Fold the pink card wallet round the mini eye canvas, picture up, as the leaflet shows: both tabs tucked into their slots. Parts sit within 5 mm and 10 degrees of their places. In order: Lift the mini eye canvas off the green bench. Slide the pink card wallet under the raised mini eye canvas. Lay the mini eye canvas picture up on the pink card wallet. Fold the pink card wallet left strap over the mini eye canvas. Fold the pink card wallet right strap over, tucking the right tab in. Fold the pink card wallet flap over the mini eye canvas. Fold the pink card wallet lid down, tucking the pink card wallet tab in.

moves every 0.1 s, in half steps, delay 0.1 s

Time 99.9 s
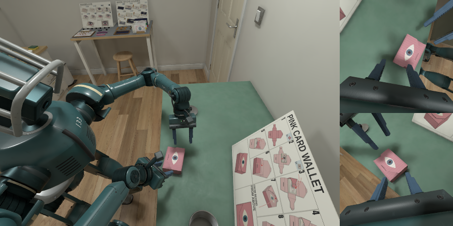C544 R489653325544573552575501434058e434589231 L507652358502589455400499493066e463620444

R501482468505480497500 L505480537465498497500
R502484470505482497500 L504480536466498496500
R501492483502488496500 L502488522479498497500
R500498493 L502496511
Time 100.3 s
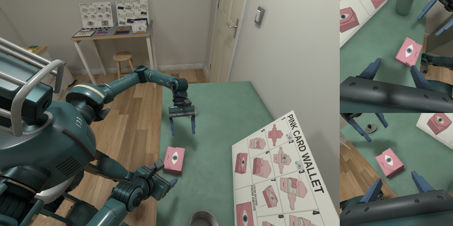C544 R490650318539570560583500445080e429593224 L507648365506575435400500492080e452622454

R501502497500498500500
hold
R500500500
hold
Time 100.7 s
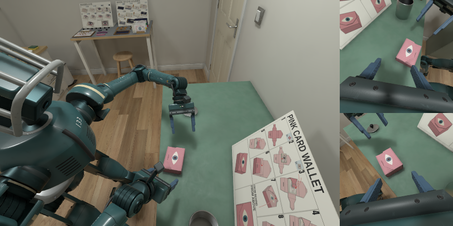C544 R490650318539570561584500446080e429593223 L508648366506575434400500492080e452622454

hold
hold
hold
hold
